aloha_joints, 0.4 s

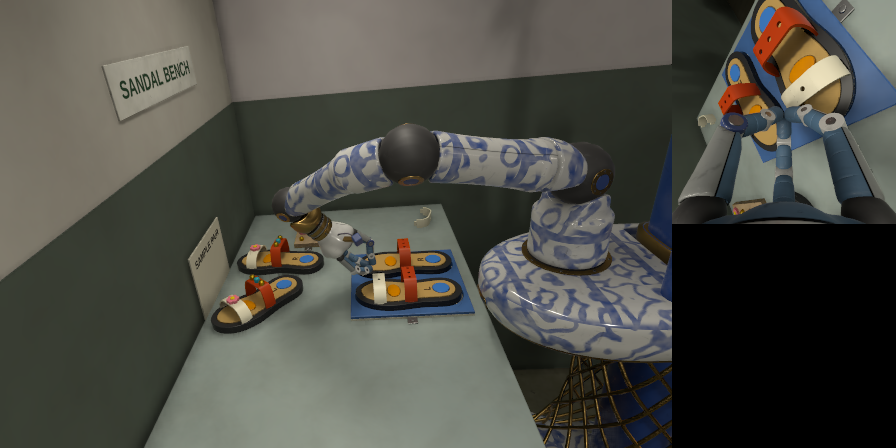R joints -22 71 -52 78 25 85 -48, 453 -125 86, -63 -19 -75, 72 21 -66, 2, tips 0 -10 146, 9 5 145, -7 4 145. Torso joints 571. Base. Camera 444 767 638, 8 -89 -44, -100 -4 -9
[-0.376, 1.239, -0.914, 1.364, 0.442, 1.491, -0.833, 0.02, 0.000, -0.010, 0.146, 0.009, 0.005, 0.145, -0.007, 0.004, 0.145, 0.571, 0.000, 0.000, 0.000]

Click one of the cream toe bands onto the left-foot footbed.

[-0.451, 0.998, -0.901, 1.724, 0.548, 1.137, -1.030, 0.00, 0.000, -0.008, 0.146, 0.007, 0.004, 0.145, -0.005, 0.003, 0.145, 0.571, 0.000, 0.000, 0.000]
